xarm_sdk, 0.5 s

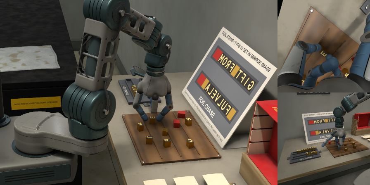R 446 86 26, 0 1 -100, 97 -24 0, 26, tips 0 -22 157, 125 0 136, 0 22 158, 24 0 98. Base. Camera -18 -1222 758, 27 87 -42, 96 -28 5
arm.set_servo_cartesian([446.4, 86.0, 26.0, -179.8, -0.3, 76.3])
arm.set_gripper_position(136)
arm.move_thumb(0.0, -22.5, 157.3)
arm.move_index(125.1, 0.0, 136.5)
arm.move_middle(0.0, 22.1, 157.6)
arm.move_ring(23.5, 0.0, 98.4)
base.move(0.0, 0.0, 0.0)

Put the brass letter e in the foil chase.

arm.set_servo_cartesian([446.2, 86.2, 26.2, -179.8, -0.3, 76.3])
arm.set_gripper_position(8)
arm.move_thumb(0.0, -16.2, 157.3)
arm.move_index(126.2, 0.0, 135.3)
arm.move_middle(0.0, 10.2, 155.8)
